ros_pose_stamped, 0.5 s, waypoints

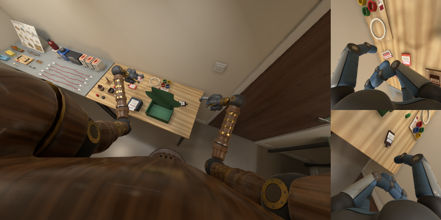R 633 -184 220, 32 45 -84, 95 -21 25, 0, tips 0 35 115, 45 0 179, 0 -7 139, -45 0 179. L 746 476 203, 55 -14 -82, -79 -42 -45, 0, tips 0 -34 120, 47 0 179, 0 2 156, -47 0 179. Base. Camera 96 18 1033, 43 12 -90, 27 -96 0
right_pose: {position: {x: 0.6332, y: -0.1836, z: 0.2199}, orientation: {x: -0.727, y: -0.624, z: -0.277, w: 0.069}}
right_gripper: {position: 0.0000}
right_thumb: {thumb_x: 0.0000, thumb_y: 0.0347, thumb_z: 0.1153}
right_index: {index_x: 0.0451, index_y: 0.0000, index_z: 0.1792}
right_middle: {middle_x: 0.0000, middle_y: -0.0072, middle_z: 0.1390}
right_ring: {ring_x: -0.0451, ring_y: 0.0000, ring_z: 0.1792}
left_pose: {position: {x: 0.7458, y: 0.4765, z: 0.2030}, orientation: {x: -0.794, y: 0.531, z: -0.279, w: 0.099}}
left_gripper: {position: 0.0000}
left_thumb: {thumb_x: 0.0000, thumb_y: -0.0336, thumb_z: 0.1195}
left_index: {index_x: 0.0472, index_y: 0.0000, index_z: 0.1788}
left_middle: {middle_x: 0.0000, middle_y: 0.0016, middle_z: 0.1559}
left_ring: {ring_x: -0.0472, ring_y: -0.0001, ring_z: 0.1788}
base: {forward: 0.0000, left: 0.0000, turn_left: 0.000}

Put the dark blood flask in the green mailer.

right_pose: {position: {x: 0.6485, y: -0.1533, z: 0.2098}, orientation: {x: -0.586, y: -0.746, z: -0.311, w: 0.064}}
right_thumb: {thumb_x: 0.0000, thumb_y: 0.0337, thumb_z: 0.1204}
right_index: {index_x: 0.0452, index_y: 0.0000, index_z: 0.1792}
right_middle: {middle_x: 0.0000, middle_y: -0.0146, middle_z: 0.1289}
right_ring: {ring_x: -0.0452, ring_y: 0.0000, ring_z: 0.1792}
left_pose: {position: {x: 0.8530, y: 0.5297, z: 0.1761}, orientation: {x: -0.747, y: 0.569, z: -0.233, w: 0.251}}
left_thumb: {thumb_x: 0.0000, thumb_y: -0.0342, thumb_z: 0.1201}
left_index: {index_x: 0.0478, index_y: 0.0000, index_z: 0.1791}
left_middle: {middle_x: 0.0000, middle_y: 0.0131, middle_z: 0.1406}
left_ring: {ring_x: -0.0478, ring_y: 0.0000, ring_z: 0.1791}
base: {forward: -0.0001, left: 0.0000, turn_left: 0.000}
